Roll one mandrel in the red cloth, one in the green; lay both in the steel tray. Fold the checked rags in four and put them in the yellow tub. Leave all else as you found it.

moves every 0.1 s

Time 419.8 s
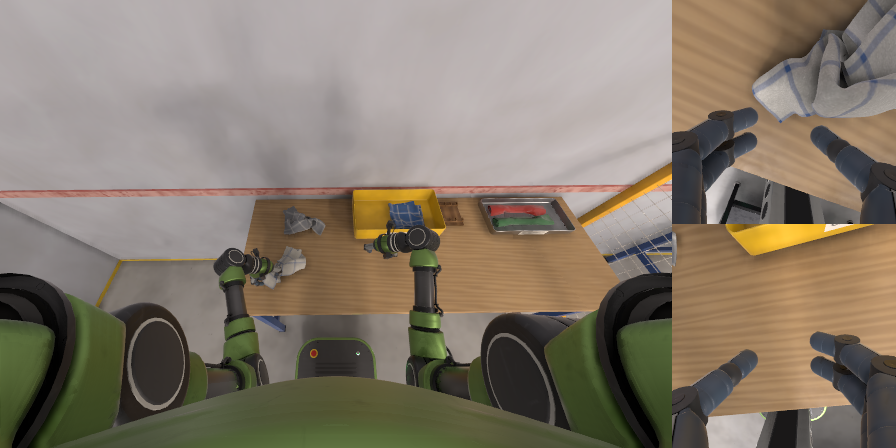C558 R542693341491597524599511492043t500469646i512530646m488530647e557655242 L433724325498600500594502535044t500531646i512470647m488470647e449655240 E500558

L500502499500501500500
L500506499500502500500t500499500i500501500
L500510499500504500500t500496499i500504499m500503499
L500514498500505500500t500497500i500502500m500503500
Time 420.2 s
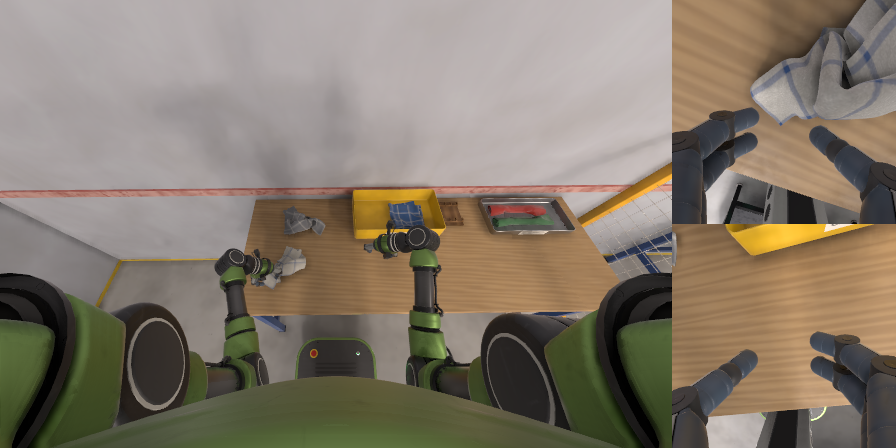C558 R542693341491597524599511492043t500469646i512530646m488530647e557655242 L433725325498600499595502533042t500530645i512471647m488471646e449655241 E500558

L500516498500506500500t500495499i500504499m500504499
L500519498500507500500t500500501i500501500m500501500
L500519498t500501500i500500501
L500520499500503500500i500499501m500499501
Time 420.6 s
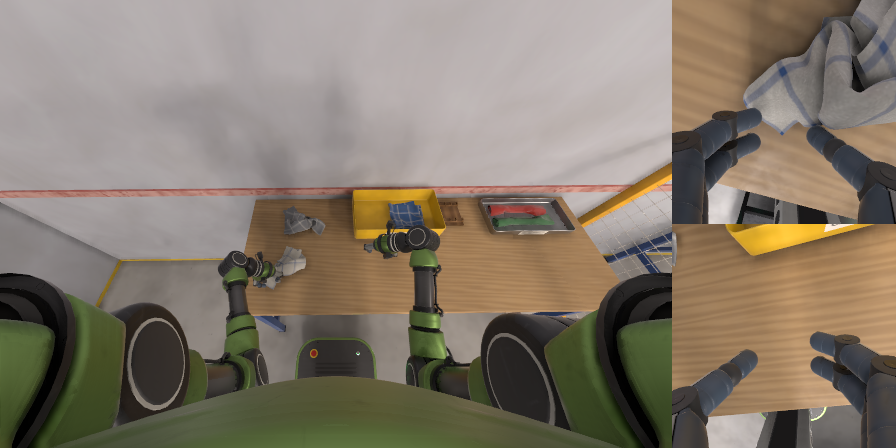C558 R542693341491597524599511492043t500469646i512530646m488530647e557655241 L433733325498600499597502525038t500528645i512473647m488473646e448655243 E500558

L500518499i500499500
L500517499
L501513499
L501510499
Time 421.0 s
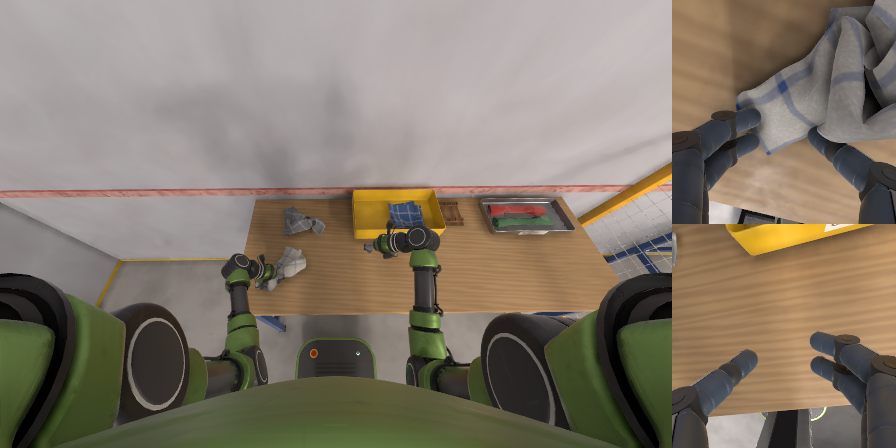C558 R542693341491597524599511492043t500469646i512530646m488530647e557655241 L433738325498600499597502525039t500528645i512473647m488472647e448655245 E500558

L500506499
Lt500500501
hold
Lm500501500
Lt500501501
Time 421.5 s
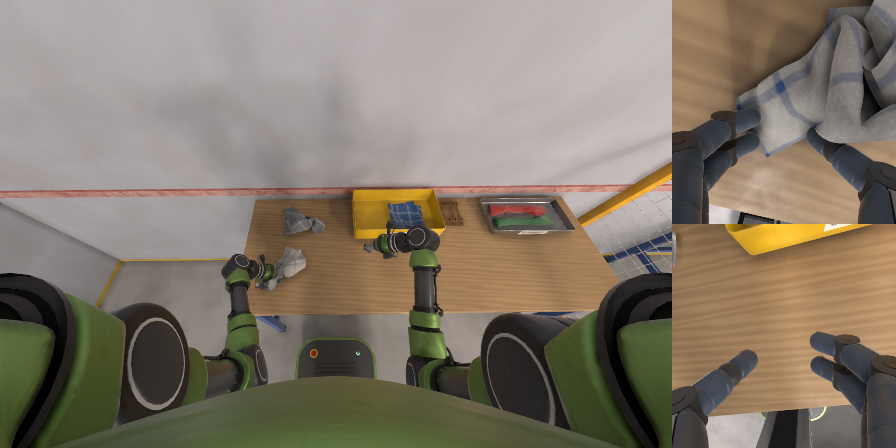C558 R542693341491597524599511492043t500469646i512530646m488530647e557655242 L433739325499600500597501525038t500527645i512473646m488473647e447655246 E500558

hold
Lt500498500i500502500m500503499
L500504499t500491498i500507499m500508498
Lt500484495i500512497m500512497
Lt500484495i500513497m500512497
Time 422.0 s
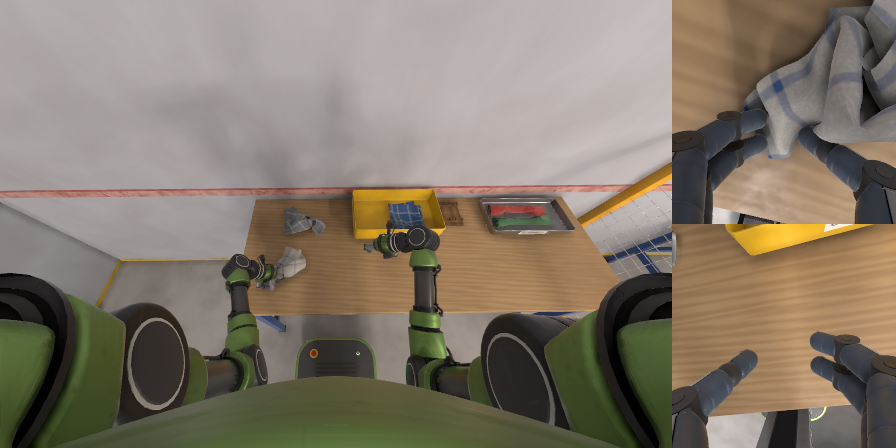C558 R542693341491597524599511492043t500469646i512530646m488530647e557655242 L433739325499600500597501525019t500517642i512480644m488481644e447655246 E500558

Lt500486496i500512497m500511497
Lt500495499i500506499m500506499
Lt500500502i500502501m500501501
Lt500504503i500499502m500499502
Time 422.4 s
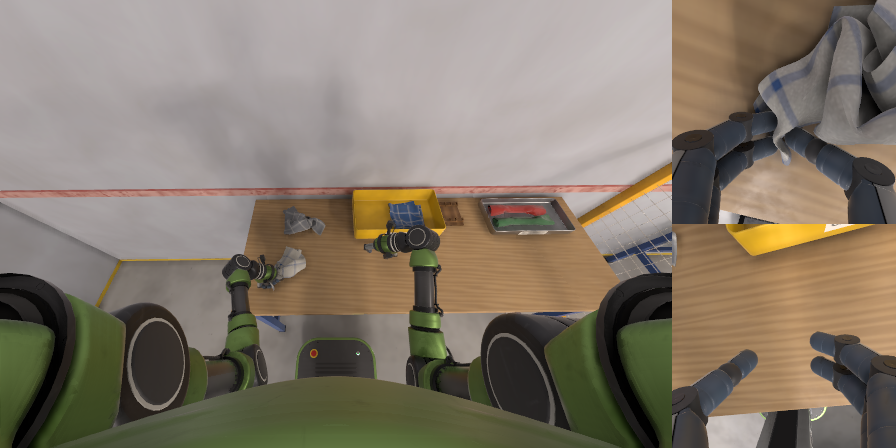C558 R542692341491597524599511492043t500469646i512530646m488530647e557655242 L433739325498600499597502525005t500510641i512487643m488488643e447655245 E500558

L501500499t500505503i500497502m500497502
Lt500508503i500494503m500494502
Lt500510503i500492503m500492502
Lt500510503i500491503
